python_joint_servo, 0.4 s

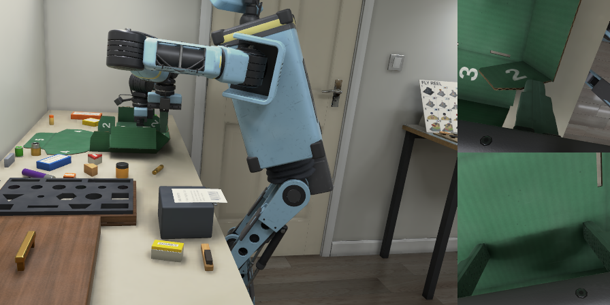R joints 105 13 -102 90 84 -77 58, 462 -10 15, 0 0 -100, 36 -93 0, 110. L joints 117 33 -104 130 87 -79 28, 334 107 90, 0 0 -100, -93 -37 0, 0. Torso joints 450. Base. Camera -107 1436 434, 15 -95 -28, -98 -18 9
right.servo_j([1.833, 0.224, -1.772, 1.577, 1.459, -1.347, 1.011])
right.gripper.move(0.110)
left.servo_j([2.045, 0.579, -1.810, 2.277, 1.517, -1.376, 0.496])
left.gripper.move(0.000)
torso.move(0.450)
base.move(0.000, 0.000, 0.000)

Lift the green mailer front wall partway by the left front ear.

right.servo_j([1.812, 0.220, -1.786, 1.561, 1.446, -1.327, 1.001])
left.servo_j([2.035, 0.625, -1.809, 2.152, 1.523, -1.377, 0.328])
torso.move(0.448)
